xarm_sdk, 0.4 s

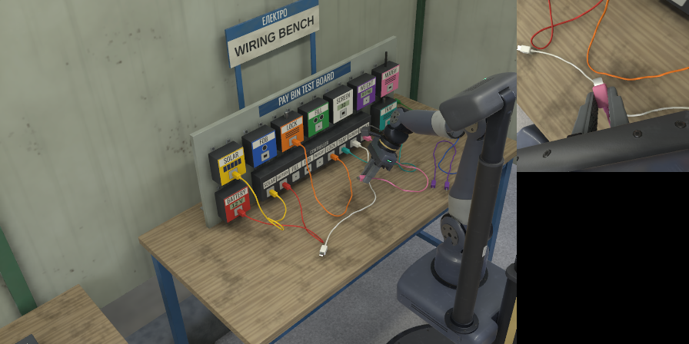R 410 36 122, 26 44 -86, 86 -51 1, 17. Base. Camera -602 1150 1242, 67 -46 -58, -62 -78 -8
arm.set_servo_cartesian([409.9, 36.3, 122.5, 179.5, -30.6, 59.7])
arm.set_gripper_position(129)
base.move(0.0, 0.0, 0.0)

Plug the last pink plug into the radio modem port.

arm.set_servo_cartesian([450.2, -59.4, 146.5, 179.4, -30.3, 44.9])
arm.set_gripper_position(64)
base.move(0.1, 0.0, 0.0)
